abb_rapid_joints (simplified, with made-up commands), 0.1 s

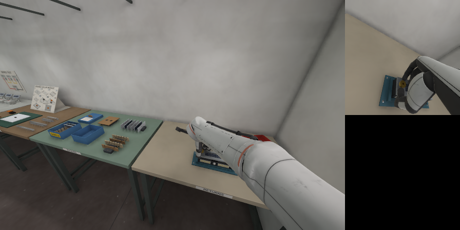R joints -18 -7 117 -53 55 52, 572 74 62, 3 -3 -100, 89 -46 4, 15, tips 25 40 155, 25 93 156, 9 62 105, -14 57 94, -30 56 84. Torso joints 279. Base. Camera 31 171 576, 88 14 -45, 15 -99 0
MoveAbsJ [-18.1,-6.6,117.0,-53.2,55.2,51.9], v10, fine, tool0;
g_MoveTo 15.3;
Set_thumb [24.6,40.5,154.6];
Set_index [24.6,92.5,156.2];
Set_middle [9.0,61.7,105.3];
Set_ring [-13.9,56.9,93.8];
Set_little [-30.0,55.7,84.2];
Set_torso [278.6];
Set_base [0.0,0.0,0.0];

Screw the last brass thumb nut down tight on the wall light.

MoveAbsJ [-13.0,-9.8,120.0,-38.8,42.7,32.5], v600, fine, tool0;
g_MoveTo 15.5;
Set_thumb [24.6,40.6,154.6];
Set_index [24.6,92.3,156.1];
Set_middle [8.9,61.8,105.2];
Set_ring [-14.0,57.0,93.3];
Set_little [-29.7,55.7,84.1];
